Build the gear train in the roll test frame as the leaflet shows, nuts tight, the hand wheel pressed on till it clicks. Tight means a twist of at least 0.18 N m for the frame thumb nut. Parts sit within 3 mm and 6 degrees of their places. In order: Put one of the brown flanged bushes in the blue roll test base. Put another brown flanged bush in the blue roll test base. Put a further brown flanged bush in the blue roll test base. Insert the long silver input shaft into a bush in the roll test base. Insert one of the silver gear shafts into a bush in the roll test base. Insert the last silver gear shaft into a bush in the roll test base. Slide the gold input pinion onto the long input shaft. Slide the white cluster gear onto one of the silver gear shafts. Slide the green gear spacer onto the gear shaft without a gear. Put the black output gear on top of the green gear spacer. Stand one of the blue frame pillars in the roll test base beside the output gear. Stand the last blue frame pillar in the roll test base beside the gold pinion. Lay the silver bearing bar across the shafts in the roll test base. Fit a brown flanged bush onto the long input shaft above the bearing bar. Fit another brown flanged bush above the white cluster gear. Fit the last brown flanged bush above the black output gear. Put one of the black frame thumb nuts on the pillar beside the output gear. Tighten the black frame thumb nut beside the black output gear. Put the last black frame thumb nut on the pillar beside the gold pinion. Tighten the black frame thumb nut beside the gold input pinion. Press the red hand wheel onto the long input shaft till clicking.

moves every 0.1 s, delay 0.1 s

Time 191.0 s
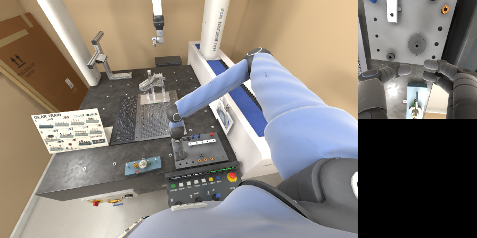C549 R499698350500600500523500403025t500476659i515523660m485523660e586562386

R513520503e515509495
R503516501
R500509499
hold
hold
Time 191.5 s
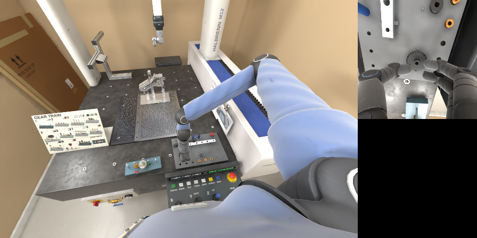C549 R506707352500600500523500403025t500476659i515523660m485523660e593567384

hold
R499499499
hold
hold
hold
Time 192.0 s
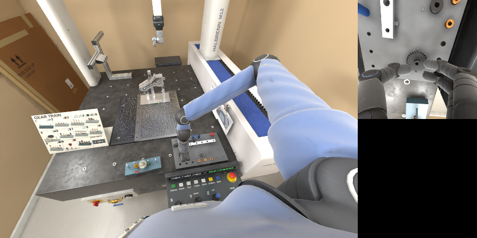C548 R506707352500600500523500403025t500476659i515523660m485523660e593567384

R497503498
R495508498
R496510498
R498509499
hold
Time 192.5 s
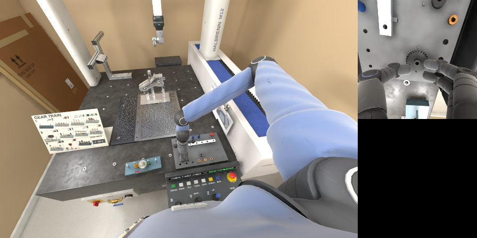C549 R505710352500600500523500403025t500476659i515523660m485523660e591570384

hold
hold
Rt500505500i500495500m500495500
hold
Ri500495500m500495500
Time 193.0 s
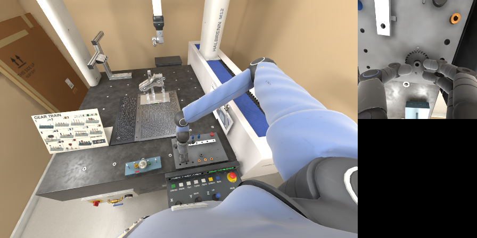C548 R505712352500600500523500403021t500478659i515521660m485521660e591571384

Rt500503500i500495500m500495500
Rt500503500i500495500m500495500
Rt500503500i500495500m500495500
Rt500501500i500495500m500495500
Rt500499500i500501500m500495500
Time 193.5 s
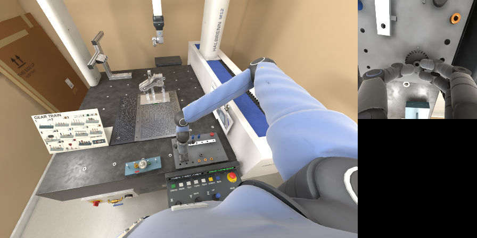C549 R505712352500600500523500403010t500482659i515515660m485514660e591571384

Ri500501499m500495500
Rm500495500
Rt500503499i500497499m500500499
Rt500505498i500495499m500500499
hold
